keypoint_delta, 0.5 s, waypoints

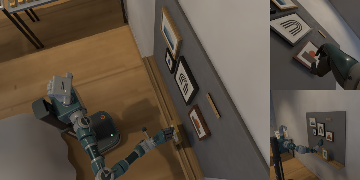R 163 1245 238, 95 7 29, 3 -99 13, 15, tips 18 26 107, 17 68 108, 6 43 74, -10 40 67, -22 40 59. Base. Camera 2326, -6 92 38, 100 7 0

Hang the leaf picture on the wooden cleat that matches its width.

R496655521499505499499497500t500500500i501499500m500500500r500500500l500500500 B500500500
